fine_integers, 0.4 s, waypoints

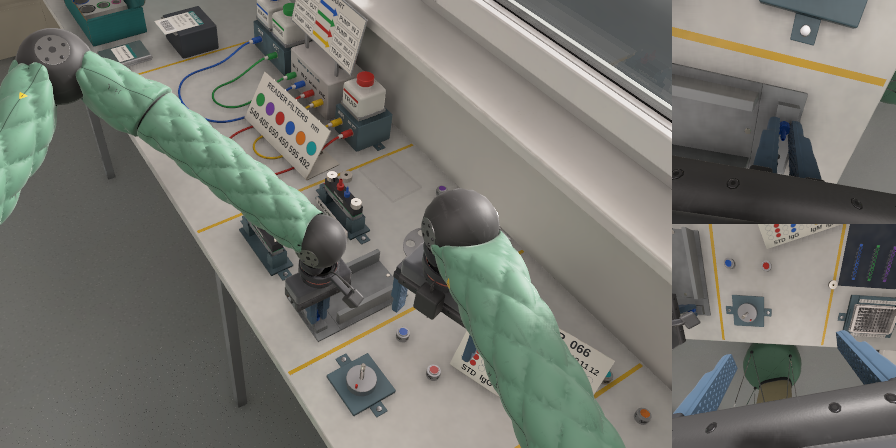R 656 -261 295, 0 0 -100, 0 -100 0, 110. L 699 -10 33, -1 0 -100, -96 29 1, 12. Camera 154 -476 1072, 53 42 -74, 66 -75 4
65624,-26060,29474,31415,-8,-35,11000,69904,-974,3284,18663,-25233,-82,1152

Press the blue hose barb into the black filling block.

65693,-26052,29428,31419,-5,-48,11000,69939,-870,5174,18664,-25229,-65,0
